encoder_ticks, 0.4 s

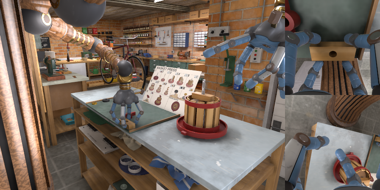R joints 83 111 -103 107 -52 90 138, 457 -497 328, -39 23 -89, 53 85 -1, 27, tips 0 -24 179, 146 0 158, 0 23 179, -146 0 157. L joints 35 78 -119 130 -119 77 54, 415 59 35, 0 0 -100, 67 -74 0, 78, tips 0 49 178, 49 0 179, 0 -48 179, -49 0 178. Torso joints 465. Base. Camera -117 -721 439, 61 74 -27, 77 -64 -2
2992,3314,880,3267,1452,3073,3615,27,0,-24,179,146,0,158,0,23,179,-146,0,157,2447,2932,699,3532,696,2927,2663,78,0,49,178,49,0,179,0,-48,179,-49,0,178,465,0,0,2048

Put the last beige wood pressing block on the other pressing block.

2992,3314,880,3267,1452,3073,3615,27,0,-23,179,145,0,158,0,23,179,-146,0,158,2448,2928,693,3529,688,2923,2663,66,0,42,178,43,0,179,0,-42,179,-43,0,178,465,0,0,2048
